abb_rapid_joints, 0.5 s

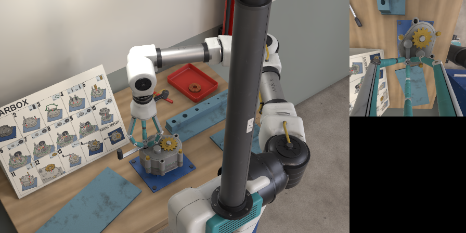R joints 96 36 -92 103 -88 89 93, 476 -62 133, 0 0 -100, -90 44 0, 16, tips 0 -14 199, 12 8 199, -12 8 199. Torso joints 326. Base. Camera -408 406 1342, 56 -37 -74, -54 -84 1
MoveAbsJ [95.9,35.6,-91.9,103.1,-88.1,89.3,93.4], vmax, fine, tool0;
g_MoveTo 15.6;
Set_thumb [0.0,-14.3,198.6];
Set_index [11.5,7.7,199.2];
Set_middle [-12.2,8.0,198.7];
Set_torso [325.9];
Set_base [0.0,0.0,0.0];

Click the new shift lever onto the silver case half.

MoveAbsJ [95.9,35.4,-91.9,103.3,-88.2,89.3,93.7], vmax, fine, tool0;
g_MoveTo 17.7;
Set_thumb [0.0,-15.8,198.9];
Set_index [13.3,8.5,199.8];
Set_middle [-13.8,8.6,199.1];
Set_base [0.3,0.0,0.0];
